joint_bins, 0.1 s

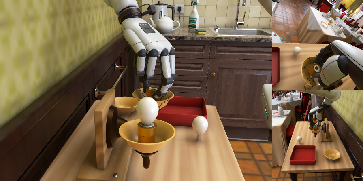R joints -31 43 60 -6 116 -158, 522 407 164, 1 1 -100, -85 53 -1, 31, tips 22 40 176, 33 92 178, 8 92 178, -15 60 79, -31 60 72. Torso joints 456. Camera 332 1119 413, 30 -90 -33, -95 -32 1

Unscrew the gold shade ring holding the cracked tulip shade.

128 128 128 128 128 128 29 128 128 128 128 128 128 128 128 128 128 128 128 128 128 128 128
